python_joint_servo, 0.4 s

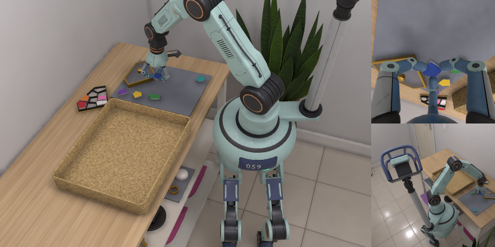R joints 130 37 107 14 38 -123, -359 -396 65, -6 -8 -100, 95 -30 -4, 30, tips 0 -23 132, 20 10 132, -20 11 132. Torso joints 183. Base. Camera 1107 -228 1241, -71 -3 -71, 0 100 -4
arm.servo_j([2.266, 0.648, 1.865, 0.238, 0.663, -2.143])
arm.gripper.move(0.030)
arm.move_thumb(0.000, -0.023, 0.132)
arm.move_index(0.020, 0.010, 0.132)
arm.move_middle(-0.020, 0.011, 0.132)
torso.move(0.183)
base.move(0.000, 0.000, 0.000)

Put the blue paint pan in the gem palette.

arm.servo_j([2.134, 0.624, 1.918, 0.528, 0.317, -1.847])
arm.gripper.move(0.015)
arm.move_thumb(0.000, -0.014, 0.127)
arm.move_index(0.005, 0.004, 0.123)
arm.move_middle(-0.006, 0.004, 0.123)
